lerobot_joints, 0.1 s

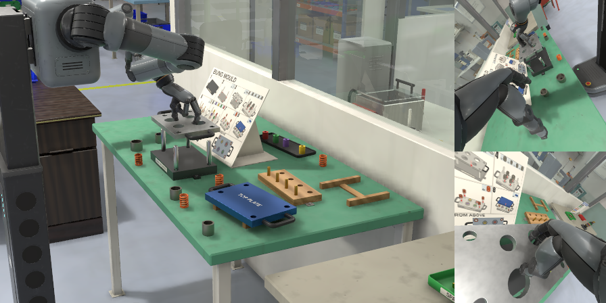R joints 73 16 -95 101 50 -106 152, 456 62 172, 1 -1 -100, 67 -74 1, 53, tips 16 13 124, 27 83 125, 6 82 125, -13 42 57. L joints -4 59 21 93 97 -99 -75, 421 499 252, -1 -1 -100, -26 96 -1, 96, tips 17 13 122, 29 -106 123, 6 -107 125, -18 -107 121. Torso joints 821. Base. Camera -330 -2001 828, 39 86 -33, 91 -42 -1
{"right_j1.pos": 72.7, "right_j2.pos": 15.5, "right_j3.pos": -95.1, "right_j4.pos": 100.5, "right_j5.pos": 50.5, "right_j6.pos": -105.7, "right_j7.pos": 152.3, "right_grip.pos": 55, "right_thumb_x.pos": 16.4, "right_thumb_y.pos": 13.3, "right_thumb_z.pos": 123.6, "right_index_x.pos": 26.9, "right_index_y.pos": 83.4, "right_index_z.pos": 124.6, "right_middle_x.pos": 5.6, "right_middle_y.pos": 82.0, "right_middle_z.pos": 124.9, "right_ring_x.pos": -13.5, "right_ring_y.pos": 42.0, "right_ring_z.pos": 56.9, "left_j1.pos": -3.7, "left_j2.pos": 59.4, "left_j3.pos": 20.7, "left_j4.pos": 92.9, "left_j5.pos": 96.9, "left_j6.pos": -99.2, "left_j7.pos": -75.3, "left_grip.pos": 100, "left_thumb_x.pos": 16.9, "left_thumb_y.pos": 12.7, "left_thumb_z.pos": 121.9, "left_index_x.pos": 29.1, "left_index_y.pos": -106.0, "left_index_z.pos": 123.5, "left_middle_x.pos": 5.6, "left_middle_y.pos": -106.9, "left_middle_z.pos": 124.6, "left_ring_x.pos": -18.0, "left_ring_y.pos": -107.0, "left_ring_z.pos": 121.0, "t1.pos": 820.9, "forward.pos": 0.0, "left.pos": 0.0, "turn_left.pos": 0.0}

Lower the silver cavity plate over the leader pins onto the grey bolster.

{"right_j1.pos": 71.7, "right_j2.pos": 12.8, "right_j3.pos": -96.1, "right_j4.pos": 98.0, "right_j5.pos": 49.8, "right_j6.pos": -105.0, "right_j7.pos": 153.2, "right_grip.pos": 40, "right_thumb_x.pos": 19.9, "right_thumb_y.pos": 46.2, "right_thumb_z.pos": 115.4, "right_index_x.pos": 26.0, "right_index_y.pos": 65.3, "right_index_z.pos": 122.4, "right_middle_x.pos": 5.6, "right_middle_y.pos": 66.2, "right_middle_z.pos": 121.2, "right_ring_x.pos": -13.3, "right_ring_y.pos": 41.2, "right_ring_z.pos": 57.6, "left_j1.pos": -4.0, "left_j2.pos": 59.3, "left_j3.pos": 20.9, "left_j4.pos": 93.4, "left_j5.pos": 96.9, "left_j6.pos": -99.1, "left_j7.pos": -75.1, "left_grip.pos": 100, "left_thumb_x.pos": 16.9, "left_thumb_y.pos": 12.6, "left_thumb_z.pos": 122.0, "left_index_x.pos": 29.1, "left_index_y.pos": -106.0, "left_index_z.pos": 123.5, "left_middle_x.pos": 5.6, "left_middle_y.pos": -106.9, "left_middle_z.pos": 124.6, "left_ring_x.pos": -18.0, "left_ring_y.pos": -107.0, "left_ring_z.pos": 121.0, "t1.pos": 821.6, "forward.pos": 0.0, "left.pos": 0.0, "turn_left.pos": 0.0}
